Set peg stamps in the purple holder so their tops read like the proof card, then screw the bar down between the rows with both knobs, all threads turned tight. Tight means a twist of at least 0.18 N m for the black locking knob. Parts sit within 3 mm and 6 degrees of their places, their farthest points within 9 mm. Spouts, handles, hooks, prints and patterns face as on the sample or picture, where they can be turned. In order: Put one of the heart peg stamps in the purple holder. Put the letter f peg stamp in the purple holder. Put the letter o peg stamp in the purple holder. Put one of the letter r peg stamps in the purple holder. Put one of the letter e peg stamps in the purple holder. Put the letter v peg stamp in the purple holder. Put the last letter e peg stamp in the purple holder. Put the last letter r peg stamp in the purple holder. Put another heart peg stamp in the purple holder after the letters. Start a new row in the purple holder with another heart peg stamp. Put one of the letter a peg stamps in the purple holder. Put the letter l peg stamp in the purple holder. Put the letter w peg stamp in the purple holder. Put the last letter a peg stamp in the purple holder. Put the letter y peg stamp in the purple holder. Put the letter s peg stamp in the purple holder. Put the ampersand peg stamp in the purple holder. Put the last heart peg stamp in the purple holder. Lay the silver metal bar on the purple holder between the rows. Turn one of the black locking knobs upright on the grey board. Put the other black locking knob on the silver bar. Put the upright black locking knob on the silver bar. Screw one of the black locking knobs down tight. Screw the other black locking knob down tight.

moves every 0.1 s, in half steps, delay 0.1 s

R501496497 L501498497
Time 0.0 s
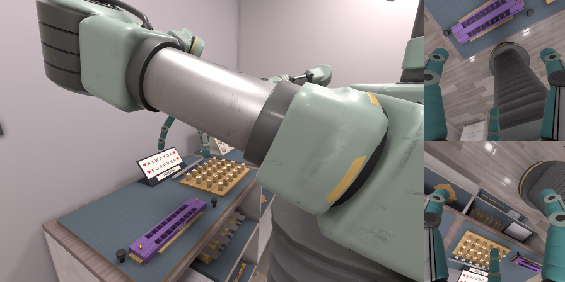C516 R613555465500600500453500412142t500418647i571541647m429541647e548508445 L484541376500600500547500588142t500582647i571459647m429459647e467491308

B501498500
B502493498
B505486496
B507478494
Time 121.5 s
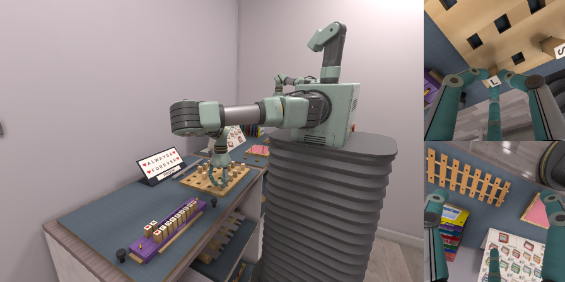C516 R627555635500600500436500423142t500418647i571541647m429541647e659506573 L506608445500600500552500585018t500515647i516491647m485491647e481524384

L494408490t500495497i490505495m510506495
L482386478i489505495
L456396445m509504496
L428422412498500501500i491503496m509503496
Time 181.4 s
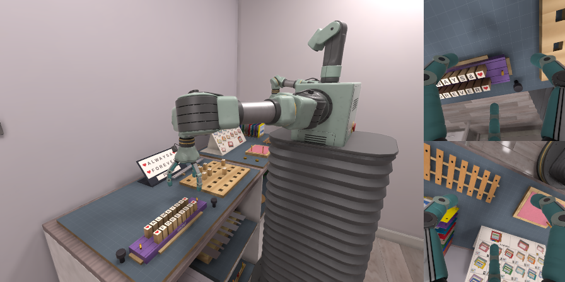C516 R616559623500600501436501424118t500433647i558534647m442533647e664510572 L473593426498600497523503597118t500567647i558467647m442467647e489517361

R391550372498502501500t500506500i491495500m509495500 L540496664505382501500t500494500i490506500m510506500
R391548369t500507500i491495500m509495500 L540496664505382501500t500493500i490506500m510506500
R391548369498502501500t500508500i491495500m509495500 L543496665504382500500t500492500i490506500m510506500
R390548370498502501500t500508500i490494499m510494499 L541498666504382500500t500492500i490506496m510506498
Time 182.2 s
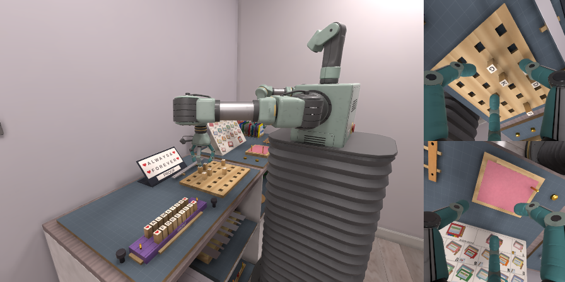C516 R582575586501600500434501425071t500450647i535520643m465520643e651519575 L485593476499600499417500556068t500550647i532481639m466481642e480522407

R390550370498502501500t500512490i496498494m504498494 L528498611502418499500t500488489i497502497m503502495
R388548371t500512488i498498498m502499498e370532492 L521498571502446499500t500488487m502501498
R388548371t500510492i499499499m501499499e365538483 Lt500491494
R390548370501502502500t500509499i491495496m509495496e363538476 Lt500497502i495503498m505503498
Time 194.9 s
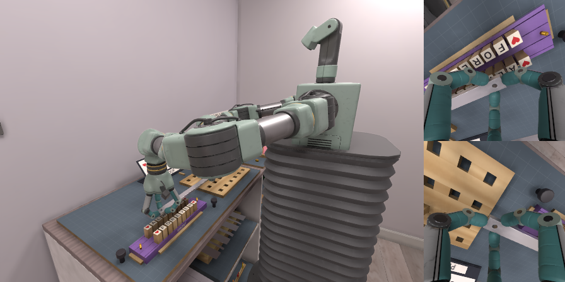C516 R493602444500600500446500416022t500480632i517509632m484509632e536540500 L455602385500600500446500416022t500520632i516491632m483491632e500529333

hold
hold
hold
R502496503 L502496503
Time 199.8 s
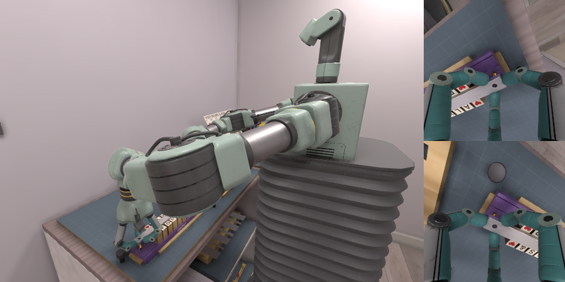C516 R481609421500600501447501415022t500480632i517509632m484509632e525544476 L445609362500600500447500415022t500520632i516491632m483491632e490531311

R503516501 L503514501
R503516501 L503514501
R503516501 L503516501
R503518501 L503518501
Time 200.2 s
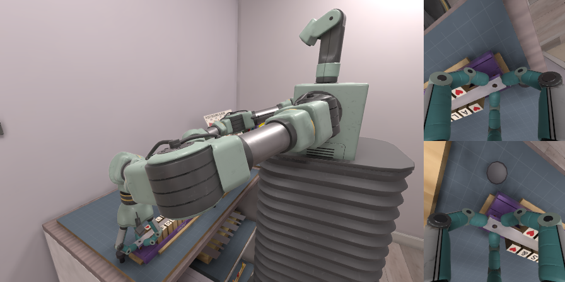C516 R481612421500600500447500415022t500480632i517509632m484509632e526546475 L445612362500600500447500415022t500520632i516491632m483491632e490532311

R503516501 L503518501
R503516501 L504516502
R503510501 L504510502
R503506501
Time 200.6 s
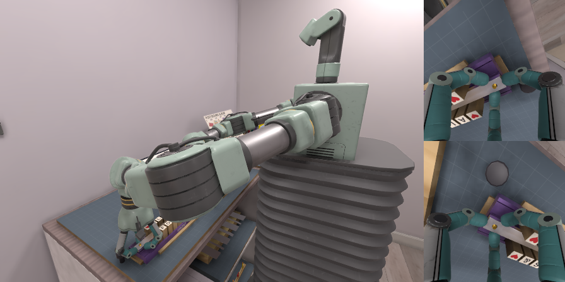C516 R481615421500600500447500415022t500480632i517509632m484509632e526548475 L445615362500600500447500415022t500520632i516491632m483491632e490534312

L503500501
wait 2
Rt500502499i494498497m505499498 Li494502497m506501497
R503496501t500501499i498499499m502499499 L503498501t500499499i498501499m502501499
R503494501t500499500i501500500m499500500 L503496501t500501500i501500500m499500500
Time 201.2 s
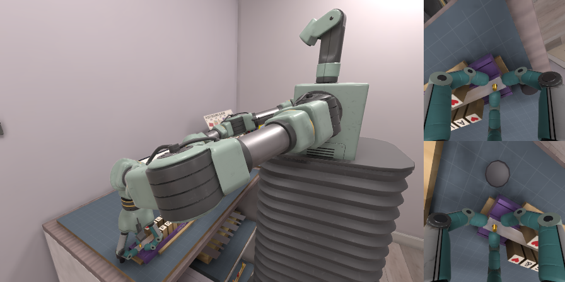C516 R481616421500600500447500415023t500480632i517509632m484509632e526549474 L445615362500600500447500415022t500521632i516491632m483491632e490534312

R503490501t500498500i502501500m498501500 L503492501t500502500i502499500m498499500
R503478501t500497500i503502500m497502500 L503478501t500503500i503498500m497498500
R503462501t500496500i503502500m497502500 L503460501t500504500i503497500m497497500
R504438502t500495500i504503500m495504500 L503436501t500505500i505496500m495497500
R504422502m496503500 L504422500t500503500m496497500
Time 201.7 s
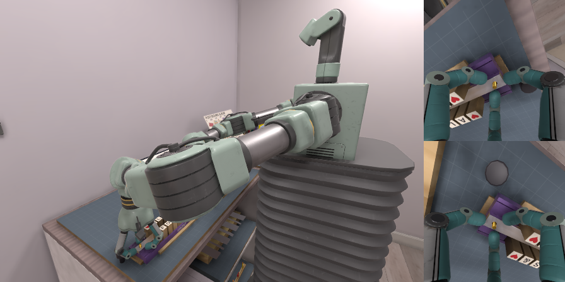C516 R481614420500600500447500415029t500477632i520511632m481510632e526547475 L445614362500600500447500415029t500524632i519490632m480489632e490533312

R505420501 L503420501
R504430502 L503430501
R503452501 L504450502
hold
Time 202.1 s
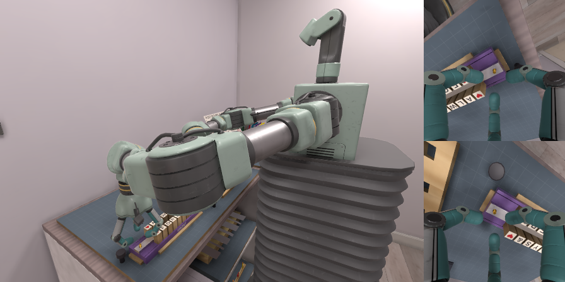C516 R481603421500600500447500415037t500473632i523513632m477513632e524540476 L445603362500600500447500415037t500527632i523487632m477487632e491529310

L503486501
R504494500
hold
hold
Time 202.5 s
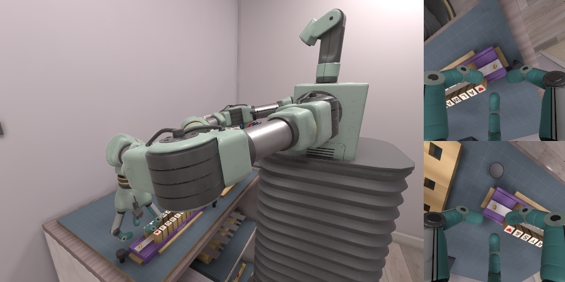C516 R481600421500600500447500415037t500473632i523513632m477513632e524538477 L445600362500600500447500415038t500527632i523487632m476487632e491528310

Lt500500501i500500501m500500501
Lt500506506i506497506m495497506
Lt500521513i520488514m480488514
Lt500540515i532481515m468481515
Lt500542509i538478509m462478509
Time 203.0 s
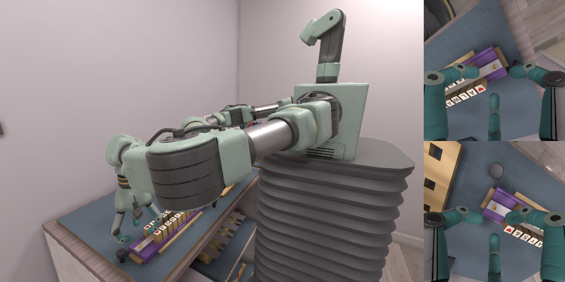C516 R481600421500600500447500415037t500473632i523513632m477513632e524538477 L445600362500600500447500415063t500539642i534480643m466480642e491528310

Lt500534502
Lt500519498i518490498m482490498
hold
hold
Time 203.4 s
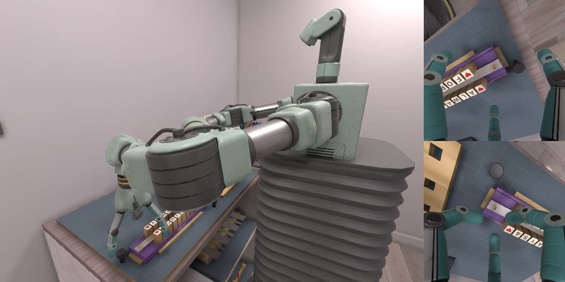C516 R481600421500600500447500415037t500473632i523513632m477513632e524538477 L445600362500600500447500415142t500580647i568461648m432461648e491528310

Rt500500501i500501501m499500501
Rt500494506i506504506m494503506
Rt500480513i521512514m479512514
Rt500460515i533519515m468519515
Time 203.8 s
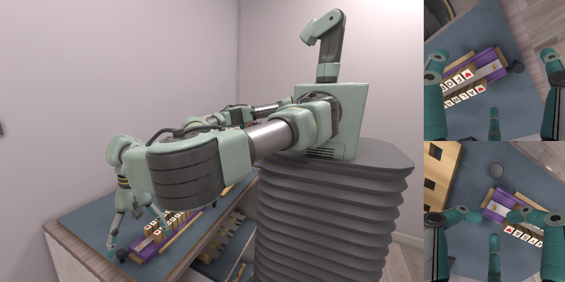C516 R481600421500600500447500415044t500470636i526515636m474515636e524538477 L445600362500600500447500415142t500582647i571459647m429459647e491528310

Rt500458509i538522509m462522509
Rt500466502
Rt500481498i518510498m482510498
hold
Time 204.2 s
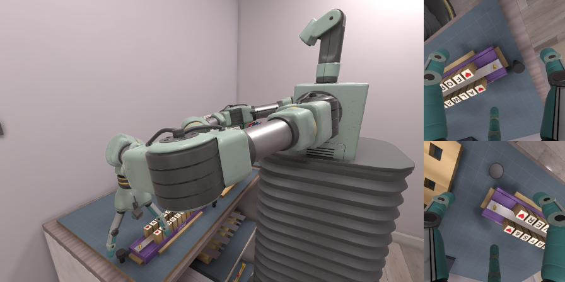C516 R481600421500600500447500415135t500424648i565538648m435537648e524538477 L445600362500600500447500415142t500582647i571459647m429459647e491528310

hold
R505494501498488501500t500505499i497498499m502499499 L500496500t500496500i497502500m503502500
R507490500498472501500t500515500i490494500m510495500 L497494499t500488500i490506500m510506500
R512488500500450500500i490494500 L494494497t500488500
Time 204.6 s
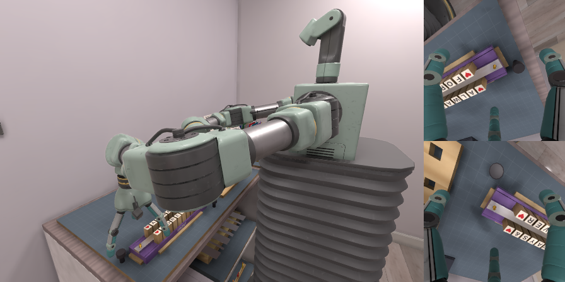C516 R481600421500600500449500414141t500422647i568539647m431539647e524538477 L445600362500600500447500415142t500580647i569461647m431460647e491528310

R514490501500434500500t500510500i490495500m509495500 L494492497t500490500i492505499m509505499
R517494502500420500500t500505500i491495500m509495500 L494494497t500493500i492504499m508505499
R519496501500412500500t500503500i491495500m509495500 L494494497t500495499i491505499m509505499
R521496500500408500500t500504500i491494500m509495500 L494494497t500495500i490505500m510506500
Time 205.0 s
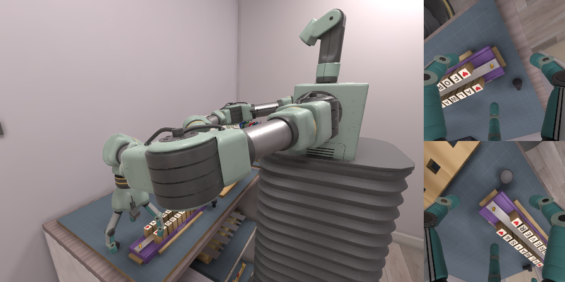C516 R483599420500600500480500402113t500435647i556532647m444533647e524536478 L443599361500600500447500415115t500566647i557467647m444468647e491528310

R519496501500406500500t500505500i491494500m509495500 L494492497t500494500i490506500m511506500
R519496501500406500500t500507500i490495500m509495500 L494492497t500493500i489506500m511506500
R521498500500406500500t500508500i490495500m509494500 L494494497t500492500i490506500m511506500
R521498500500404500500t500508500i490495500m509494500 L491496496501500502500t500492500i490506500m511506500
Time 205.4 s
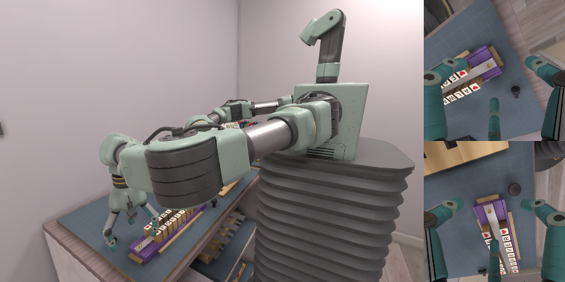C516 R485599420500600500528500404093t500442647i545526647m454527647e524532479 L442599361500600500447500415091t500559647i545474647m456475646e490528310

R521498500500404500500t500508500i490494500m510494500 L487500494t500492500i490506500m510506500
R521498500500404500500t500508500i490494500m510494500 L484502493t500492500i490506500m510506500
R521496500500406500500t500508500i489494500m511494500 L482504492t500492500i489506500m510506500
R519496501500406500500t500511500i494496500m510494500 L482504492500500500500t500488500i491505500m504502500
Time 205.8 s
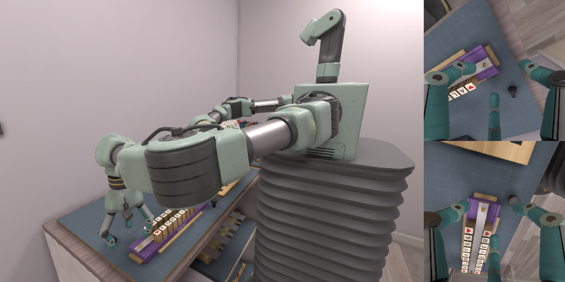C516 R488599420500600500570500429069t500451647i534520647m465520647e524529480 L440599360500600500447500415067t500549647i533481647m467481647e490528311

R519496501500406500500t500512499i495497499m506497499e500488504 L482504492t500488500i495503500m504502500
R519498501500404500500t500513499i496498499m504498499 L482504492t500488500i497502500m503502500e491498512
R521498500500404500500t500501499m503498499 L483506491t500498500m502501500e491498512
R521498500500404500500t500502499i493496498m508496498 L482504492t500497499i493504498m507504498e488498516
